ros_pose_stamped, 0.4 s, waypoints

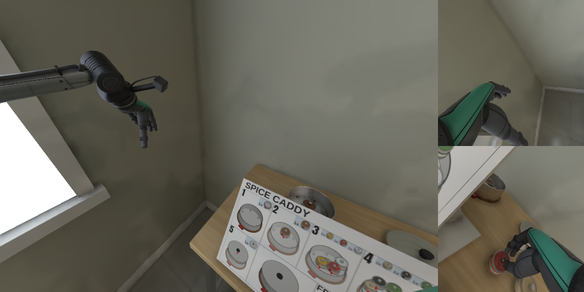R 83 -527 939, 4 -2 -100, 89 -45 5, 13, tips 15 33 125, 24 61 125, 7 61 125, -9 40 66, -22 39 59. L 553 150 1238, 0 0 -100, -100 0 0, 96, tips 15 12 123, 21 -106 124, 4 -106 125, -13 -107 122, -28 -104 102. Base. Camera 97 -13 1461, 84 -13 -53, -15 -99 0
right_pose: {position: {x: 0.0834, y: -0.5268, z: 0.9391}, orientation: {x: 0.853, y: 0.522, z: 0.013, w: 0.020}}
right_gripper: {position: 0.0128}
right_thumb: {thumb_x: 0.0149, thumb_y: 0.0331, thumb_z: 0.1247}
right_index: {index_x: 0.0241, index_y: 0.0608, index_z: 0.1255}
right_middle: {middle_x: 0.0067, middle_y: 0.0609, middle_z: 0.1249}
right_ring: {ring_x: -0.0094, ring_y: 0.0401, ring_z: 0.0655}
right_little: {little_x: -0.0217, little_y: 0.0391, little_z: 0.0591}
left_pose: {position: {x: 0.5535, y: 0.1502, z: 1.2380}, orientation: {x: 0.707, y: -0.707, z: 0.000, w: 0.000}}
left_gripper: {position: 0.0960}
left_thumb: {thumb_x: 0.0151, thumb_y: 0.0120, thumb_z: 0.1231}
left_index: {index_x: 0.0211, index_y: -0.1057, index_z: 0.1242}
left_middle: {middle_x: 0.0040, middle_y: -0.1062, middle_z: 0.1253}
left_ring: {ring_x: -0.0125, ring_y: -0.1069, ring_z: 0.1215}
left_little: {little_x: -0.0281, little_y: -0.1044, little_z: 0.1022}
base: {forward: 0.0000, left: 0.0000, turn_left: 0.000}

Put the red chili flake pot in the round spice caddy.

right_pose: {position: {x: 0.0827, y: -0.5267, z: 0.9330}, orientation: {x: 0.852, y: 0.523, z: 0.013, w: 0.018}}
right_gripper: {position: 0.0156}
right_thumb: {thumb_x: 0.0149, thumb_y: 0.0311, thumb_z: 0.1247}
right_index: {index_x: 0.0240, index_y: 0.0628, index_z: 0.1255}
right_middle: {middle_x: 0.0067, middle_y: 0.0629, middle_z: 0.1259}
right_ring: {ring_x: -0.0094, ring_y: 0.0401, ring_z: 0.0656}
right_little: {little_x: -0.0215, little_y: 0.0391, little_z: 0.0592}
left_pose: {position: {x: 0.5538, y: 0.1502, z: 1.2373}, orientation: {x: 0.707, y: -0.707, z: 0.000, w: 0.000}}
base: {forward: 0.0001, left: 0.0001, turn_left: 0.000}
